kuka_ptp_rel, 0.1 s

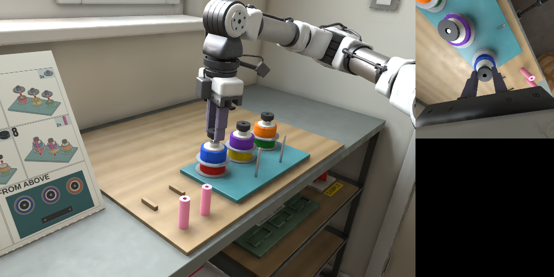R joints 39 92 -76 122 99 -100 -162, 612 149 115, 0 0 -100, -91 41 0, 30. Torso joints 563. Base. Camera 185 676 404, 59 -70 -41, -74 -67 7

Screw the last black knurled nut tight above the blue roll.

PTP_REL {A1 -0.02, A2 -0.06, A3 -0.10, A4 -0.02, A5 -0.09, A6 0.04, A7 -0.02}
GRIP(20.9)
